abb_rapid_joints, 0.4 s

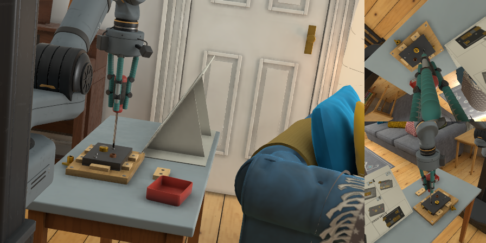R joints 26 -23 44 62 -25 87 -124, 660 -89 166, 0 1 -100, 99 10 0, 28. Torso joints 676. Camera -883 -416 529, 97 9 -24, 13 -98 12
MoveAbsJ [25.8,-23.0,44.4,62.3,-25.1,87.1,-124.1], vmax, fine, tool0;
g_MoveTo 28.3;
Set_torso [675.9];

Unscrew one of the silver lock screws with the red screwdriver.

MoveAbsJ [24.2,-21.1,44.2,61.2,-26.3,89.3,-118.2], vmax, fine, tool0;
g_MoveTo 0.1;
